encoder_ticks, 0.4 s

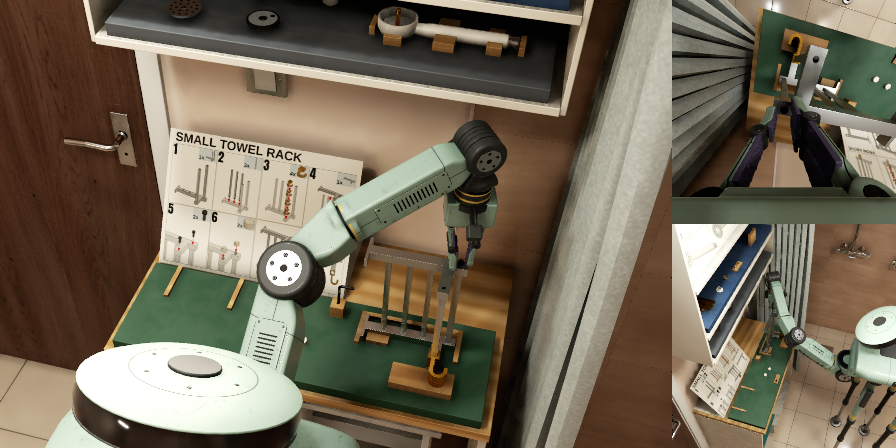R joints -6 120 79 57 69 114 110, 734 -262 280, 0 0 -100, -20 98 0, 17. Torso joints 608. Base. Camera -354 -265 1375, 71 15 -69, 22 -97 1
1979,3409,2951,2702,2831,3343,3299,17,608,0,0,2048

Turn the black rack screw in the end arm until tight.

1954,3450,3011,2725,2759,3304,2661,17,608,0,0,2048
